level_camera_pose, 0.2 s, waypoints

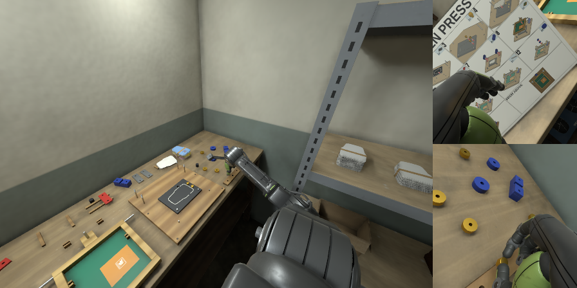R 64 570 646, 0 100 6, 6 -6 100, 2, tips 18 34 106, 19 58 108, 6 44 67, -10 41 59, -21 40 54. L -461 448 -199, 1 100 0, 49 0 -87, 96, tips 15 12 123, 21 -106 124, 4 -106 125, -13 -107 122, -28 -104 102. Base. Head -54 31. Camera 1418, 0 52 85, 100 0 0
R516642412500600506506494600002t500500500i500500500m500500500r500500500l500500500 L385612200501600500549500413096t500500500i500500500m500500500r500500500l500500500 B500500500 E500500

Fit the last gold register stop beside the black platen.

R502640407500600506501494600000t500501499i501497498r500499500
